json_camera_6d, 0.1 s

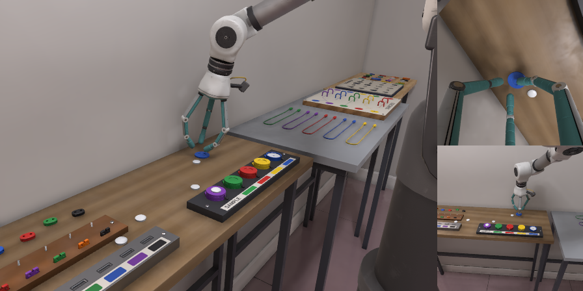R -49 -4 969, -25 85 46, -9 46 -88, 29, tips 0 -21 200, 18 11 200, -18 11 199. Base. Camera 374, 6 -93 -35
{"arm": {"position": [-0.049, -0.004, 0.969], "rotation": [0.965, 0.258, 0.039, -0.086, 0.458, -0.885], "gripper": 0.029, "thumb": [0.000, -0.021, 0.200], "index": [0.018, 0.011, 0.200], "middle": [-0.018, 0.011, 0.199]}, "base": [0.000, 0.000, 0.000]}

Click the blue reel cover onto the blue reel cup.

{"arm": {"position": [-0.046, -0.025, 0.959], "rotation": [0.986, 0.164, -0.007, -0.074, 0.405, -0.911], "gripper": 0.048, "thumb": [0.000, -0.031, 0.200], "index": [0.026, 0.015, 0.200], "middle": [-0.027, 0.015, 0.199]}, "base": [0.000, 0.000, 0.000]}
